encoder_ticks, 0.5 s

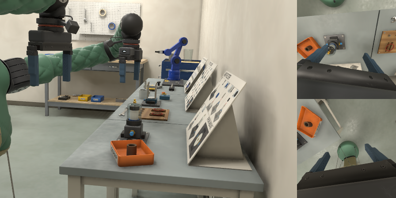R joints 120 49 -89 126 -61 97 -95, 540 -144 1061, 0 0 -100, -10 -100 0, 110. L joints 118 67 -93 125 112 -102 -125, 570 327 1022, 0 0 -100, 8 100 0, 110. Torso joints 454. Camera 1040 -846 1166, -31 93 -17, 95 32 5
3412,2601,1030,3477,1355,3148,963,110,3390,2813,989,3468,3318,889,626,110,454

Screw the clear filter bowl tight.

3411,2601,1030,3477,1354,3148,962,110,3393,2848,996,3482,3322,871,644,110,454
